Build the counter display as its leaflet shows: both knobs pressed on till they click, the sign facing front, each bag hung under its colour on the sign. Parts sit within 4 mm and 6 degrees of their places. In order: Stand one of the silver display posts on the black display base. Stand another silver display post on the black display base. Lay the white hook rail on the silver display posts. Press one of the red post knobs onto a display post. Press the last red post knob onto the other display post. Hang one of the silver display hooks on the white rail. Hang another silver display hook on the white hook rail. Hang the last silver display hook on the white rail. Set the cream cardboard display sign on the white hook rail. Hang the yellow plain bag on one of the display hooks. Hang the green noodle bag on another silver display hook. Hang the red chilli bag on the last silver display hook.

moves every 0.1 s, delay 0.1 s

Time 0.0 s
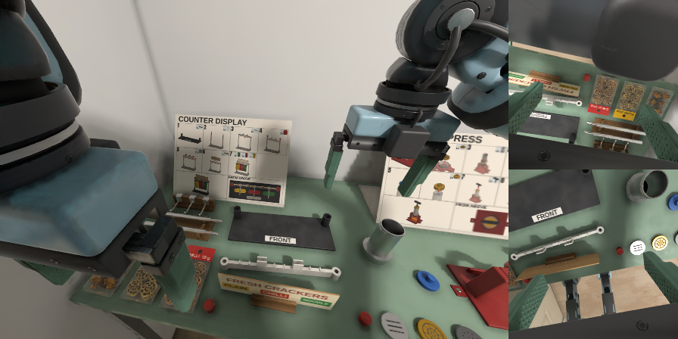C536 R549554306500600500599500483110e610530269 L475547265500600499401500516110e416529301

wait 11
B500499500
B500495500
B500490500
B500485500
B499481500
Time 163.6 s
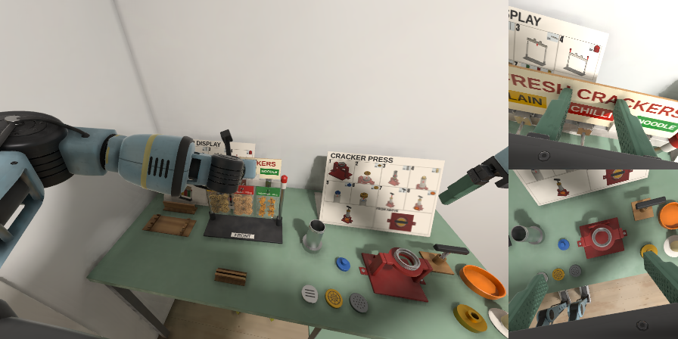C536 R608565308505595530599500483110e644552237 L494587372511549586599499488048e415537310

L500500497
L499500497
L499500496
L499500496
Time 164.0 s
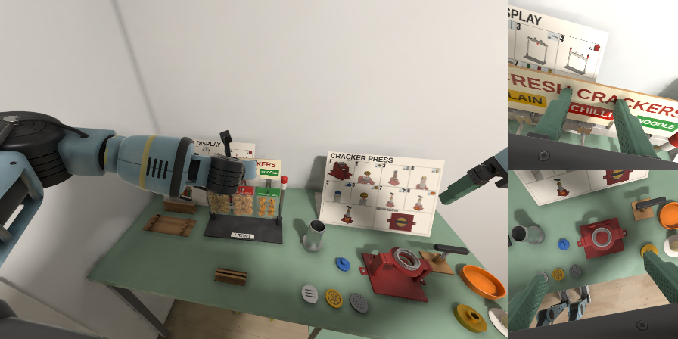C536 R608565308505595530599500483110e644552237 L494587371511549586599499488048e415537310

L500500495
L499500490
L498500481e497496498
L496499468e495495497
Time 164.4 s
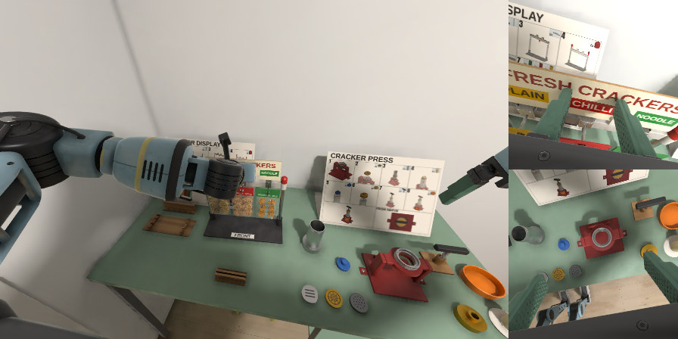C536 R608565308505595530599500483110e644552237 L493587367511549586599499488048e414537310

L495498455500500500540e494496497
L495498447500500500540e497496498
L495496445500500500538e501496500
L496498454e505498501
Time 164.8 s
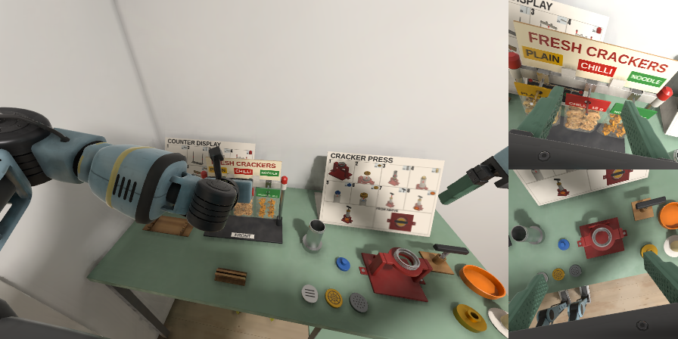C536 R608565309505595530599500483110e644552237 L491586346512549586599499487074e412535309

L498502468e507501503
L499501484
L499502495
hold
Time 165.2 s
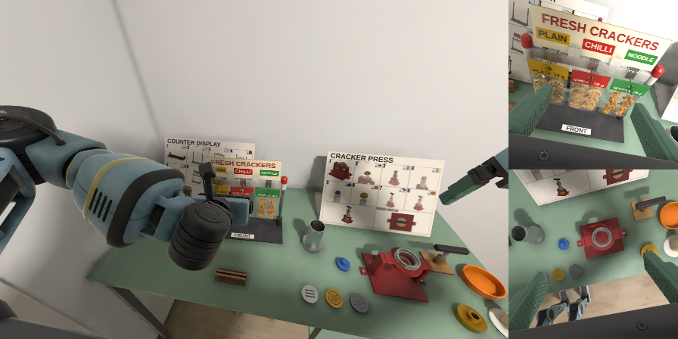C536 R608565308505595530599500483110e644552237 L490586334511549586599499488090e414535309

hold
hold
hold
hold
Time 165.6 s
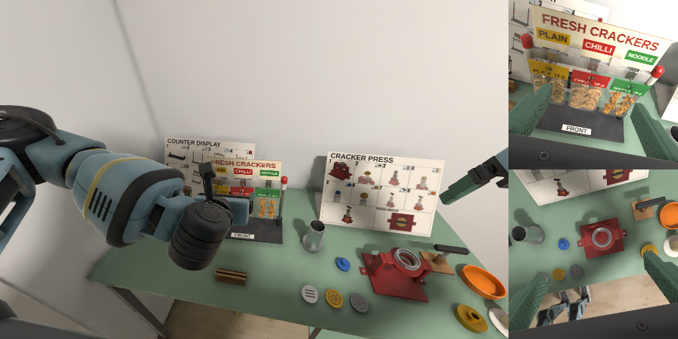C536 R608565308505595530599500483110e644552237 L490586334511549586599499488090e414535309

hold
hold
hold
hold
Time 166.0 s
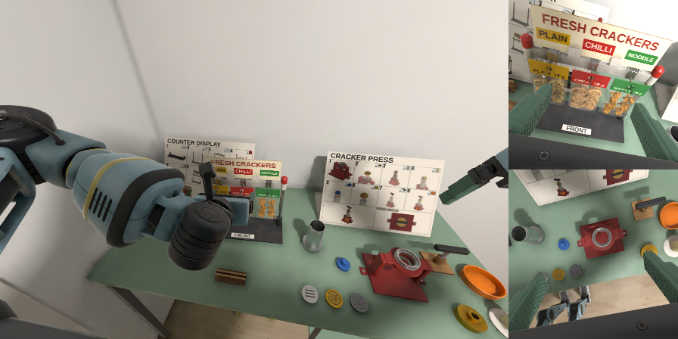C536 R608565308505595530599500483110e644552237 L490586334511549586599499488090e414535309

done
